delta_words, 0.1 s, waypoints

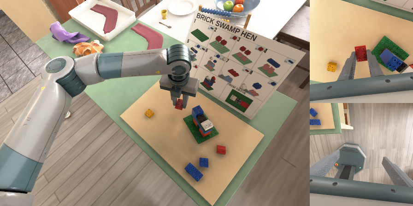R 152 404 -211, 0 100 0, 57 0 -82, 128. L 13 628 343, 0 100 0, 93 0 -37, 31. Camera 1532, -13 86 49, 99 15 0

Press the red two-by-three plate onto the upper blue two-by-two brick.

R right 0 tipaway 0 L up 38 ccw 14 close 31
